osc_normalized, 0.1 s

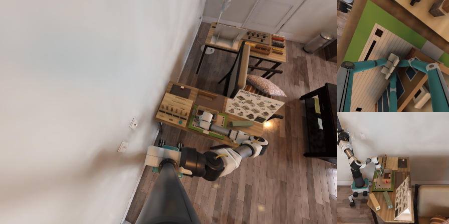R 439 -257 38, 19 -3 -98, 97 -14 19, 25, tips 0 -23 199, 13 9 198, -15 9 198. Base. Camera 29 1 1212, 35 8 -93, 20 -98 -1

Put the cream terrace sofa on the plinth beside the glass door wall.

[0.000, 0.000, -0.005, 0.000, 0.000, 0.000, 0.89, 0.000, 0.000, 0.000, 0.001, -0.007, -0.002, 0.000, 0.000, 0.000, 0.000, 0.000, 0.000]
